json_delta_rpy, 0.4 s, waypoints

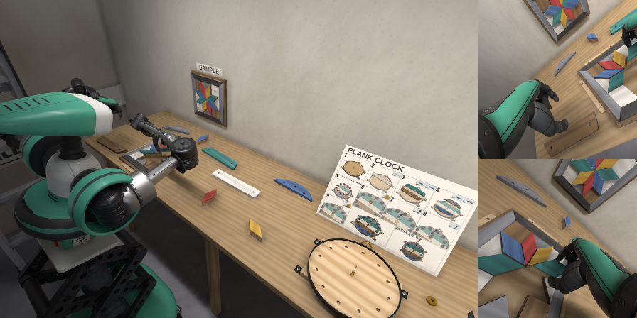R 491 140 74, 0 -1 -100, 100 1 0, 21, tips 14 22 124, 15 71 125, 7 45 63, -10 43 56, -22 42 51. L 403 416 186, 1 0 -100, -100 0 -1, 28, tips 15 -17 124, 15 -77 126, 6 -43 74, -10 -40 66, -22 -39 59. Base. Camera -97 -832 764, 64 52 -57, 64 -77 2

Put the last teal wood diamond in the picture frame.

{"right": {"position": {"x": -1.0, "y": 4.4, "z": -2.0}, "rotation": {"roll": 0.0, "pitch": -0.4, "yaw": -0.6}, "grip": 0.06, "thumb": {"thumb_x": 0.7, "thumb_y": 12.0, "thumb_z": -2.2}, "index": {"index_x": 2.3, "index_y": -12.4, "index_z": -3.0}, "middle": {"middle_x": 0.0, "middle_y": 0.0, "middle_z": -0.1}, "ring": {"ring_x": 0.5, "ring_y": -1.2, "ring_z": 0.9}, "little": {"little_x": 0.4, "little_y": 0.0, "little_z": 0.0}}, "left": {"position": {"x": -0.7, "y": -0.8, "z": 0.1}, "rotation": {"roll": 0.2, "pitch": 0.4, "yaw": 0.0}, "grip": 0.30, "thumb": {"thumb_x": -0.3, "thumb_y": -0.7, "thumb_z": 0.0}, "middle": {"middle_x": 0.0, "middle_y": 0.1, "middle_z": -1.2}, "ring": {"ring_x": -0.1, "ring_y": 0.0, "ring_z": 0.1}, "little": {"little_x": 0.2, "little_y": 0.0, "little_z": 0.0}}, "base": {"forward": -0.2, "left": -0.3, "turn_left": 0.0}}
